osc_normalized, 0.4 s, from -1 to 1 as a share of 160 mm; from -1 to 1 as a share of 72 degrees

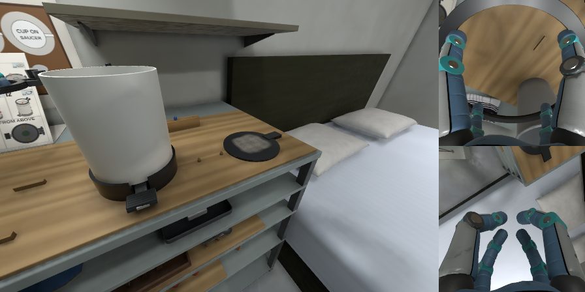R 424 -268 386, 21 1 -98, 69 -71 14, 21, tips 0 -17 123, 17 0 123, 0 17 123, -17 0 123. L 471 491 217, 0 0 -100, 27 -96 0, 126, tips 0 72 123, 72 0 124, 0 -72 124, -72 0 124. Base. Head 0 32. Camera 166 0 273, 85 0 -52, 0 -100 0

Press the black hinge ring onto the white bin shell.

[0.000, 0.000, 0.000, 0.000, 0.000, 0.000, 0.66, 0.000, 0.000, 0.000, 0.000, 0.000, 0.000, 0.000, 0.000, 0.000, 0.000, 0.000, 0.000, -0.074, -0.466, 0.379, -0.002, 0.004, 0.222, -1.00, 0.000, 0.007, -0.001, 0.006, 0.000, -0.003, 0.000, 0.000, 0.000, -0.001, 0.000, -0.009, 0.000, 0.000, 0.000, 0.000, 0.000]
